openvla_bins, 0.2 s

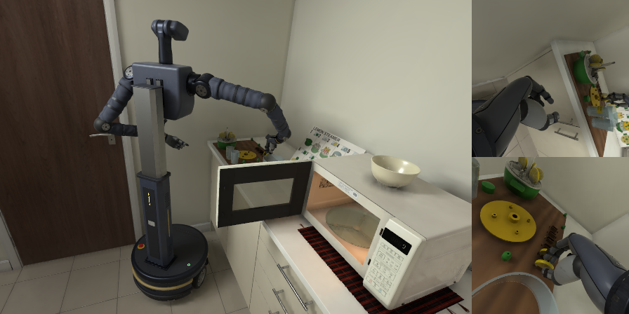R 222 -26 1648, -11 85 51, -34 -51 79, 14, tips 15 33 125, 24 61 125, 6 61 125, -10 40 66, -21 39 59. L -340 -86 1680, 90 37 -23, -19 -16 -97, 10, tips 15 -30 124, 15 -64 125, 6 -44 74, -10 -40 66, -22 -39 59. Base. Camera 701, 6 -91 -41

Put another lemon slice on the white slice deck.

128 129 129 128 128 128 37 128 128 128 128 128 128 128 128 128 128 128 128 128 128 128 128 128 128 128 128 128 25 128 128 128 128 128 128 128 128 128 128 128 128 128 128 128 128 128 128
